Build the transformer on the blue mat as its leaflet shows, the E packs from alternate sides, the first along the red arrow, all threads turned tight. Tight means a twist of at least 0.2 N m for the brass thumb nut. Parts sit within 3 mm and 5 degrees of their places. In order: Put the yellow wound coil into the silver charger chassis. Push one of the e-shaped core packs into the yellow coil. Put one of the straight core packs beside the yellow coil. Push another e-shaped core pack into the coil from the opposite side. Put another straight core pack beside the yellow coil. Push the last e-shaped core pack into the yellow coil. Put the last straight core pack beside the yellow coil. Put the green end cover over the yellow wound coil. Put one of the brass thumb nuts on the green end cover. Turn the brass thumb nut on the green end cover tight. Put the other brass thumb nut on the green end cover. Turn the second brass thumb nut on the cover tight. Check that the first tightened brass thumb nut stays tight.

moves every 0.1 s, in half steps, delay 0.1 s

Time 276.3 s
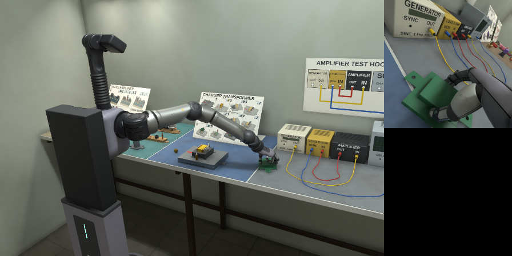C520 R585684614505595531599500484053t512506604i520572605m506570605r492534555e494607602

Rt502526496i499488499m499490498
Rr500500497
Rt501525496i499487499m499488498
Rr500500498
Rt501524496r500500498
hold
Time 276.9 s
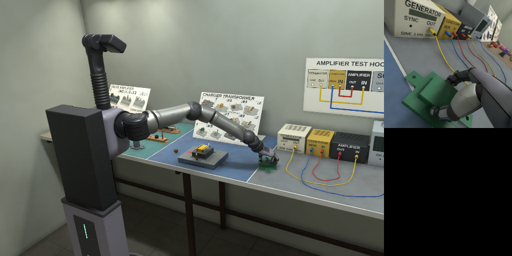C520 R584684614505595531599500484049t512508605i520569605m505569605r492534552e494607602

Rr500500498
hold
Rr500500498
Re505494491
Re511486483
Rr500501499e516480474
Re514480473
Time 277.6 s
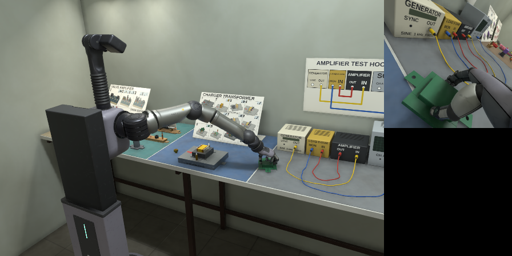C520 R584684614505595531599500484049t512508605i520569605m505569605r492534549e494606601

R498496499
R497490501
R490472505r500501499e499468497
R478448509e488440504
R451426516499500497500e477402504
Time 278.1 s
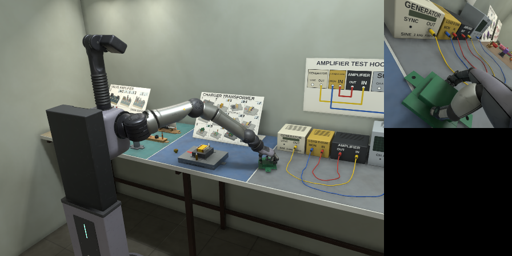C520 R584683614505595531599500484049t512508605i520569605m505569605r492535548e496602598

R426414522500502496500e467372490
R402420528496502492500e482354427
R384428536496502488500e492366388
R373436543495502485500e494394385
R369438550495500483500
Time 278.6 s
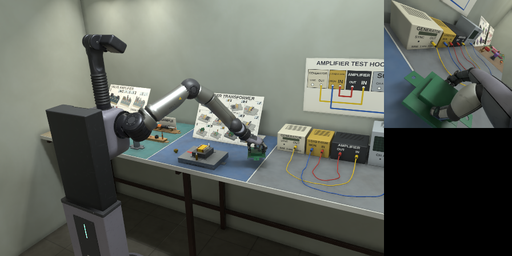C520 R569668618510595529598495481048t512508604i520569605m505569605r492536547e492578590

R368444551497504484500
R366452551498508489500
R367464547500514494500e454454515
R368472545503518499500e455462524
R367480543502524505500e457470531
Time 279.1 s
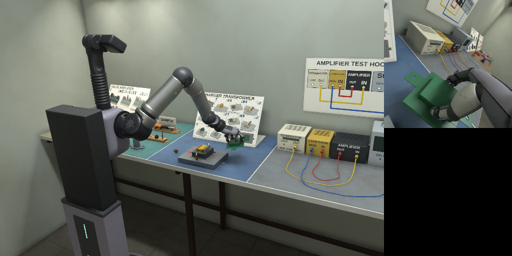C520 R543658629520594527596486477048t512508604i520569605m505569605r492536547e486563582

R367484543505526510500
R366488544506530513500
R368494545505530515500
R376510542505530515500
R386528537505528515500
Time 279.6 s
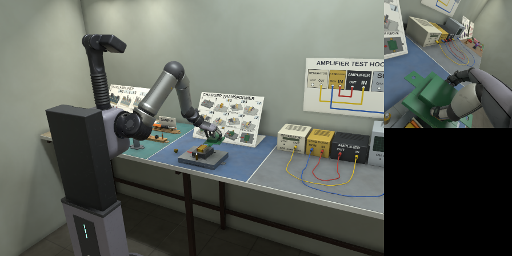C520 R516656637519595526591494458048t512508604i520569605m505569605r492536547e477558589

R417546527504520512500e471518562
R451554516e433514582
R478542507e429508572
hold
hold
